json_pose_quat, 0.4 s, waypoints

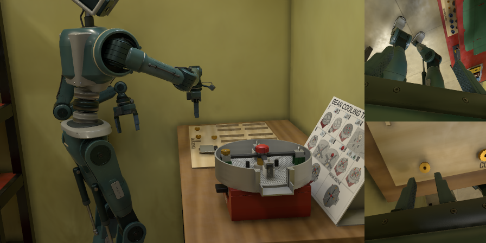R 529 -6 92, 0 -2 -100, -50 -87 2, 34. L 227 156 37, 0 -24 -97, 44 -87 22, 110. Base. Camera -549 -1676 549, 50 83 -24, 85 -52 -5
{"right": {"position": [0.529, -0.006, 0.092], "rotation": [0.008, 0.966, -0.258, 0.001], "gripper": 0.034}, "left": {"position": [0.227, 0.156, 0.037], "rotation": [0.117, 0.967, 0.223, -0.026], "gripper": 0.110}, "base": [0.000, 0.000, 0.000]}

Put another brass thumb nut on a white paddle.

{"right": {"position": [0.529, -0.006, 0.024], "rotation": [0.004, 0.966, -0.258, 0.003]}}
